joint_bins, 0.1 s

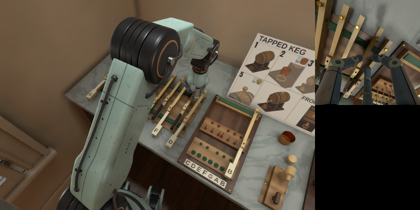R joints 25 31 90 5 51 85, 474 -225 58, -1 0 -100, -39 -92 0, 27, tips 0 -22 146, 18 11 147, -19 11 146. Torso joints 208. Base. Camera -52 -169 743, 54 12 -84, 17 -98 -2

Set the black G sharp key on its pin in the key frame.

128 130 129 129 124 127 49 128 128 128 128 128 128 128 128 128 128 128 128 128
